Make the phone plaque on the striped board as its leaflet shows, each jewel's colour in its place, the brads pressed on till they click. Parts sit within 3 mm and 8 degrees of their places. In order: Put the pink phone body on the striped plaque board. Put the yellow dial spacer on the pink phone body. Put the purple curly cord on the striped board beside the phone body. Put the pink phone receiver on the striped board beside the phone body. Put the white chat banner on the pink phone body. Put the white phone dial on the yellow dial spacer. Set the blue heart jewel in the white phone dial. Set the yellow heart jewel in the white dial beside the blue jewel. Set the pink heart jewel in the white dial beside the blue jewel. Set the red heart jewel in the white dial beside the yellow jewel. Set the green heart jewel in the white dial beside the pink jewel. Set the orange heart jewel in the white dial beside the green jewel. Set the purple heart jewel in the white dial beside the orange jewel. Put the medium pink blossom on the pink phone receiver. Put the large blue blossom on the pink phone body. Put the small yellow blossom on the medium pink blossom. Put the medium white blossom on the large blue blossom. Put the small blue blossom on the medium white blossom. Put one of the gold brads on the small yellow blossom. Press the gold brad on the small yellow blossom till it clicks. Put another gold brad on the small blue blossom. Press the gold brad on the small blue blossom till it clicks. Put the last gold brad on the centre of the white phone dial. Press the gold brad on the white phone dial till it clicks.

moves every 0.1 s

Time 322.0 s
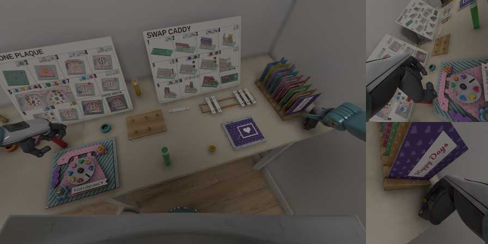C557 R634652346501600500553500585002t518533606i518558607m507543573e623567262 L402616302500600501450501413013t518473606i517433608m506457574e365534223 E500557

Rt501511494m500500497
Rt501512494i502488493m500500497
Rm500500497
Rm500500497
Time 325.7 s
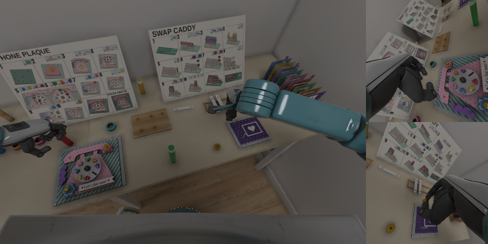C557 R538613332500600500514500599002t518534606i518558608m507545563e603573282 L402616302500600501450500413013t518473606i517433608m506457574e365534223 E500557

R498499500500500499500 B484544499
R499500500 B482550499
B480555499
B478559500
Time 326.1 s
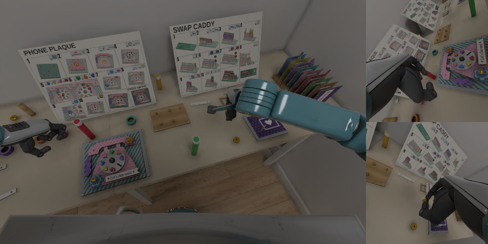C557 R538613332501600500514500599002t518534606i518558608m507545563e600573281 L402616302500600501450500413013t518473606i517433608m506457574e362534222 E500557

B477561500
B477562499
B477562499
B477560499
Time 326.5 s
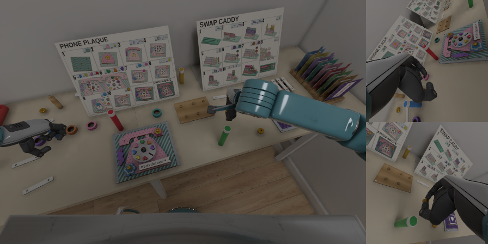C557 R538613332501600500514500599002t518534606i518558608m507545563e603573283 L402616302500600501450501413013t518473606i517433608m506457574e365534223 E500557

B479556500
B481551500
B483545499
B486538499
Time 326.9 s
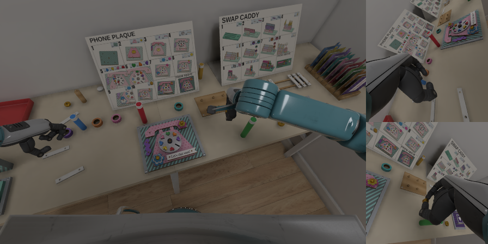C557 R538613332501600500514500599002t518534606i518558608m507545563e604573283 L402616302500600501450501413013t518473606i517433608m506457574e366534223 E500557

B489530500
B492521500
B495512500
hold
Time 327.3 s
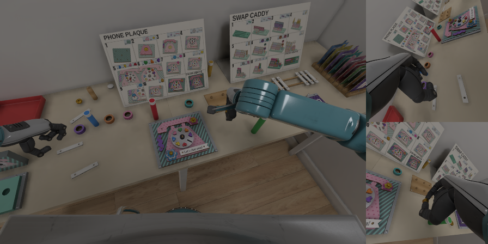C557 R538613332501600500514500599002t518534606i518558608m507545563e604573283 L402616302500600501450501413013t518473606i517433608m506457574e366534223 E500557

hold
hold
hold
hold
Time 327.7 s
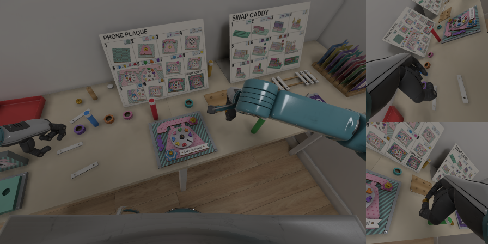C557 R538613332501600500514500599002t518534606i518558608m507545563e603573283 L402616302500600501450501413013t518473606i517433608m506457574e365534223 E500557

R492499499500499500500
R483500497500498500500t502512494
R473505496500496500500
R465512495500495500500
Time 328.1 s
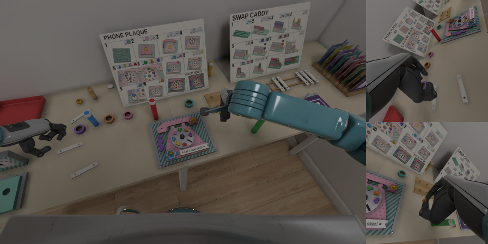C557 R531614331501600500511500599002t518534606i518558608m507545563e598575285 L402616302500600501450501413013t518473606i517433608m506457574e365534223 E500557

R458519493500494500500
R453523492500493500500e465514509
R452527492500493500500e463514507
R454529493501494500500e464514503
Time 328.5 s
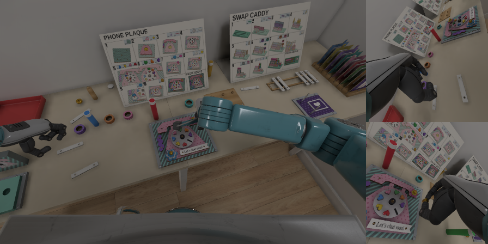C557 R512623327501600500501500600002t518534606i518558608m507545563e584581288 L402616302500600501450501413013t518473606i517433608m506457574e365534223 E500557

R463532494500495501500
R473532496500496501500
R485529497
R493522498
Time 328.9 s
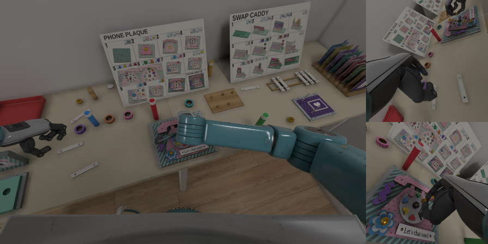C557 R500637325501600500496500600003t518534606i518558608m507545563e573587287 L402616302500600501450501413013t518473606i517433608m506457574e365534223 E500557

R498513499
R500504500500499500500
hold
hold
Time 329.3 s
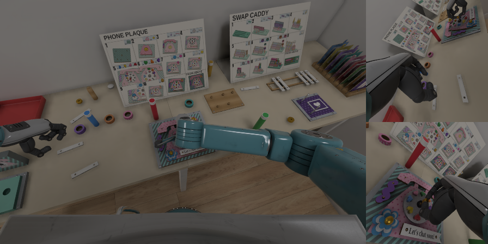C557 R499640325501600500495500600003t518534606i518558608m507545563e573588286 L402616302500600501450501413013t518473606i517433608m506457574e365534223 E500557

R500500500
hold
R500501500
R501503501
R502505501
R501506500
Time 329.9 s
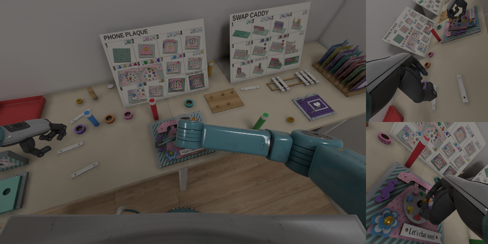C557 R500641325501600500495500600003t518534606i518558608m507545563e573588286 L402616302500600501450501413013t518473606i517433608m506457574e365534223 E500557

R500505500
R500504500
R500503500
R500504500
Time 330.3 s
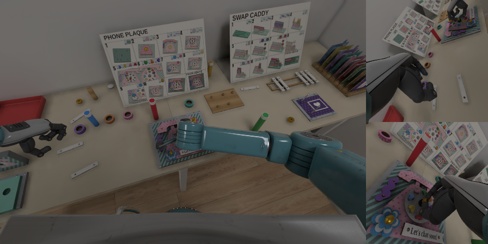C557 R500643325501600500495500600003t518534606i518558608m507545563e573589285 L402616302500600501450501413013t518473606i517433608m506457574e365534223 E500557

R500503500
hold
hold
Rt501506498i501493497
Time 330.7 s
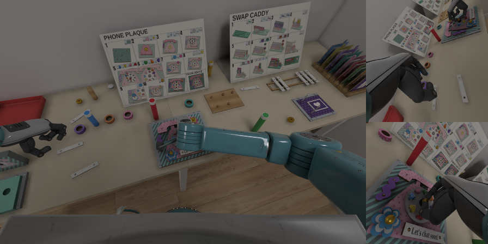C557 R500644325501600500495500600003t518534606i518558608m507545563e573589285 L402616302500600501450501413013t518473606i517433608m506457574e365534223 E500557

Rt500499500i500499500
Ri500501500
Rt500498500i500502500
Rt500498500i500503500
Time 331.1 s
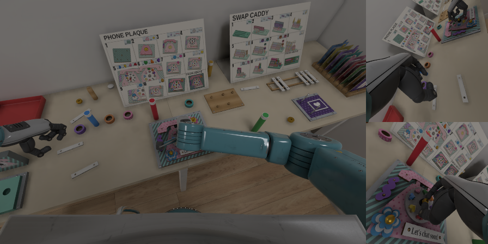C557 R500644325501600500495500600005t518532606i518559608m507545563e573589285 L402616302500600501450501413013t518473606i517433608m506457574e365534223 E500557

Rt500497500i500503500
Rt500497500
Rt500499500i500503500m500499505
R500499500m500499506
